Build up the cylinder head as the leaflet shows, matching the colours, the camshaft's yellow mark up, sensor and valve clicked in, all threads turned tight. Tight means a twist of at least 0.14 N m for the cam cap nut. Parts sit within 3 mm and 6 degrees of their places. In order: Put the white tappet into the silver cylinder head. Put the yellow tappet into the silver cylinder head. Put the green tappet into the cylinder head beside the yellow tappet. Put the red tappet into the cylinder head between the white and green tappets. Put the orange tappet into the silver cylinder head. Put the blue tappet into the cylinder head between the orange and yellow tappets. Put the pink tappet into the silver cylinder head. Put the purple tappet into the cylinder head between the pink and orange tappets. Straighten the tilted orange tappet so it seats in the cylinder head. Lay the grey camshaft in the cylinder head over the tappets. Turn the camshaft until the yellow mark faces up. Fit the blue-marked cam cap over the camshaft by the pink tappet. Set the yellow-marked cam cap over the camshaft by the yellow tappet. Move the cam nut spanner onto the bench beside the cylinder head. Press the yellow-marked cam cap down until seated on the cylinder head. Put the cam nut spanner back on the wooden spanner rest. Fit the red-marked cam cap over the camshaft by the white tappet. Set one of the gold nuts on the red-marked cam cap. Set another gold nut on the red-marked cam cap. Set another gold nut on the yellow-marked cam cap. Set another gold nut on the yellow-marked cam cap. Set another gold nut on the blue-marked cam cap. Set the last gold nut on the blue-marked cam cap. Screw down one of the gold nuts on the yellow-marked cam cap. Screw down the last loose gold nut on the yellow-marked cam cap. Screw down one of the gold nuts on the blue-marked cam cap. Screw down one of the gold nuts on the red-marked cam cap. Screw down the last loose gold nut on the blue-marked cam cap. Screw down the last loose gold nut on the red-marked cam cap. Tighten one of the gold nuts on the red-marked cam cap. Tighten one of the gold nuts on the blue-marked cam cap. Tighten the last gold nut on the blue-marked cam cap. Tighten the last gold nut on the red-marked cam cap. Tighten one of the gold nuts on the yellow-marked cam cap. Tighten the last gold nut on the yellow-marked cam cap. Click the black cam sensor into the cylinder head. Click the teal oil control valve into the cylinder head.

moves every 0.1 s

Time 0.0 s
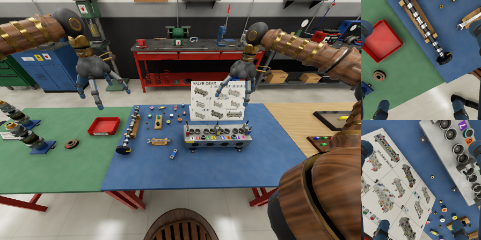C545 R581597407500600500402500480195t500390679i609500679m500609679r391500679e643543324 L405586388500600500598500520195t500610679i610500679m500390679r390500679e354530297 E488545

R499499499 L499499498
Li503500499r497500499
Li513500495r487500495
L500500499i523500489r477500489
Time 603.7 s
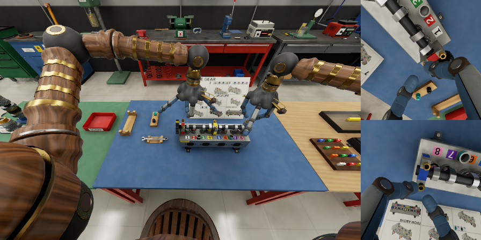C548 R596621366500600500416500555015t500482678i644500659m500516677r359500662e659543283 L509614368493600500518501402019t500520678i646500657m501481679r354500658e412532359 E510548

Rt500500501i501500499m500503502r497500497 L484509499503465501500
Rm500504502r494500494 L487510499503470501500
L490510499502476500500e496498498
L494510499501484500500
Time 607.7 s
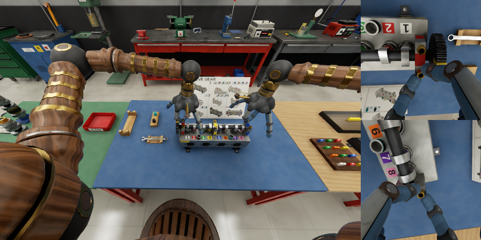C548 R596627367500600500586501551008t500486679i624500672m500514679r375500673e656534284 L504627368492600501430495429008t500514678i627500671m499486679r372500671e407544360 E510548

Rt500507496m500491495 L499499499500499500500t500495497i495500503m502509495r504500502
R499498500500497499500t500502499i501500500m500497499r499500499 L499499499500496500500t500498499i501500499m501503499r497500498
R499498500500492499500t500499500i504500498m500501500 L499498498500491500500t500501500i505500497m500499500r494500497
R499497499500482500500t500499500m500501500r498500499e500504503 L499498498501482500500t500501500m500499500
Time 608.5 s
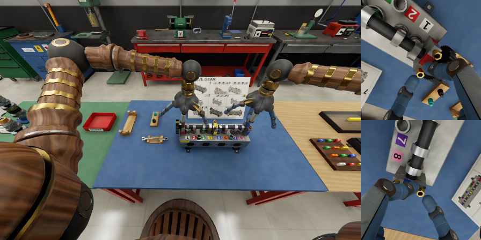C548 R596626367500600500537500593017t500481680i626500672m499518679r374500672e657537284 L504627368491600500493500400016t500518679i629500670m499482679r369500670e408541360 E510548

R499500499500457500500t500497500i502500499r499500499e502513503 L498499500504454500500e502491498
R499500499500458500500t500499499i511500493r490500493 L499499500504454499500i504500497m500499500r497500497
R498499499500458500500t500501499i514500491r486500490e501511504 L499500499504454499500t500501500i510500493m501500500r493500495e502490498
R498499499500457500500t500501500i513500491r485500489 L499501499504454500500i512500492r488500491
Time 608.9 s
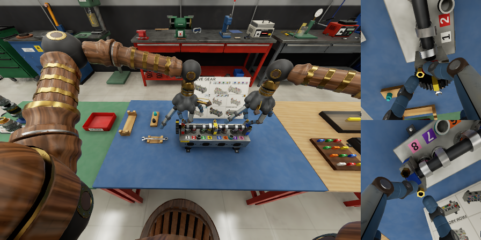C548 R596627367500600500472500596019t500480679i637500665m499519678r364500665e658542284 L504627368491600500559505419018t500519679i635500666m499481679r364500666e408536359 E510548

R499500499500456500500t500501500i510500492r489500492e501510504 L499500499504455500500i510500493r489500491e504490498
R499501499500455500500i507500494r493500495 L499500499503468499500i508500494
R499499499501455499500r497500497e501509502 L499499499501487499500r495500496
R498499499501469499500 L498500499500498500500i503500497
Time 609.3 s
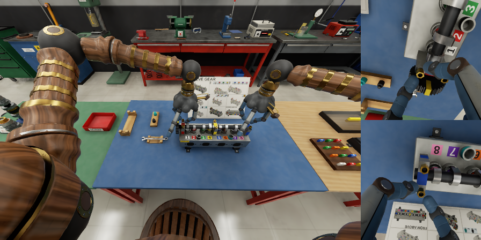C548 R596627367500600500419500559019t500481679i645500658m499519678r355500659e659546284 L504627368491600500585507447018t500519679i645500658m500481679r358500661e409532358 E510548

R499500499500487500500
Rr499500499 Li501500499r498500498
R499499499 Li505500496
Rt500501500 Lt500499500i504500496r499500499
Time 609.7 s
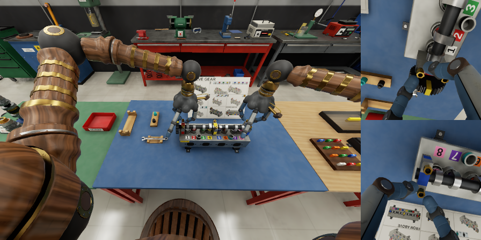C548 R596627367500600500416500554019t500481679i645500658m499519678r354500658e659547284 L504627368491600500584508447018t500519679i645500658m500482678r355500658e409532358 E510548

R499498499500498499500t500505500m501496500 L499499499501494500500t500496500i502500498m500504500
R499498499500495500500 L499499499501486500500
R499499499500495500500t500505500m500496500 L499499499501487500500t500495500m500504500
R499499499t500501500m500495500 L499499499501492500500t500499500m499500500
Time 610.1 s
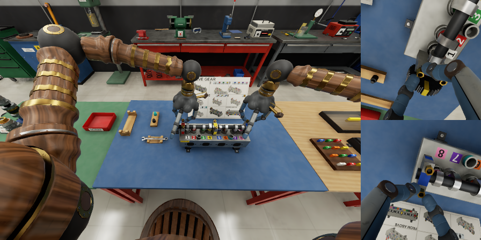C548 R596627367500600500413500549011t500485679i645500658m500516679r354500658e659547284 L504627368491600500592508461012t500515679i646500657m501484679r354500658e410532358 E510548

R498499499500503500500t500501500m500499500 Lt500497498i498500501m499504497r501500501
R498499499500511500500t500504498i499500501m500495497r501500501e498497503 L499500499500501499500t500495496i493500506m499509494r506500505
R499499499500525500500t500507496i494500505m500492495r506500505 L499500499500506499500t500493496i492500506m500511494r507500506
R499499499500539500500t500509494i492500506m500489493r508500506e497493503 L499499499499511500500t500497498i492500506m500507497r508500506e501502501
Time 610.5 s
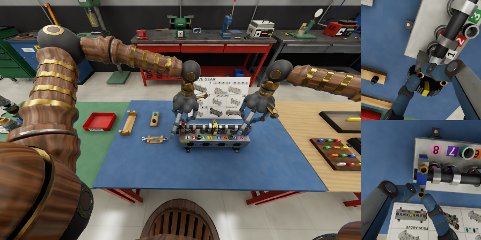C548 R596627367500600500430500571009t500486679i642500661m501514678r357500660e659546284 L504627368492600500590508457010t500514678i639500663m500485678r360500662e409532358 E510548

R499499499500546500500t500509495i492500506r508500506 L499499499498520500500t500498499i492500506m501504498r508500506
R498498499500548500500i492500506m499489494r508500506e496492504 L499499499497533500500i492500505m501505498r508500506
R498498500500549500500i492500505r508500505 L499499499497541500500t500496498i492500505m501507496r508500505
R499498500500548500500i492500505r508500505e496490503 L499499499497543500500t500495497i492500505m501509495r508500505e499512503
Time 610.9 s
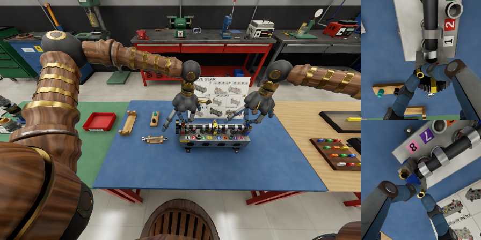C548 R596627367500600499496501600008t500486679i632500668m500514678r368500667e658542284 L504627368491600500557505418010t500515678i630500669m500485678r370500669e408535358 E510548

R499499499501548500500i492500505r508500505 L499500499496543500500t500494497i493500504m501510495r508500505
R499498499501548500500i492500504r507500504e496490503 L499500499496544500500i493500504m501511494r508500505e500512503
R499499500500548500500i493500504r507500504 L499499499496544500500t500494497i493500504r508500504
R499499499500547500500i493500504r507500504e495490504 L500499498496545500500i494500504e500511503
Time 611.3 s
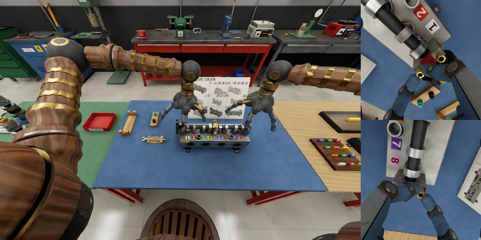C548 R596627367500600500563500577008t500486679i623500673m500514678r376500672e657537284 L504627368491600500494499400009t500514678i621500674m501485678r379500675e407540359 E510548

R499498499500544500500 L500500498496547500500i494500503m500510495r504500502
R499498499500529500500i495500503r505500503 L499499498496547500500i495500502r504500502e502512503
Ri495500503m501489494r506500503 L499499498496544500500
L499499498498528500500
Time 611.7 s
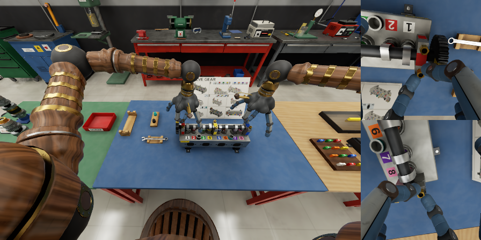C548 R596627367500600500586500551008t500486679i617500676m500514678r383500676e656534284 L504627368492600500433494426009t500514678i616500677m500485678r383500677e407545360 E510548

L499500498
L499500498500501500500
hold
Rt500507496m500492495 Lt500495498m502508496
R499498499500497500500t500503499m500497499 L499499498500497500500t500498499m501503498
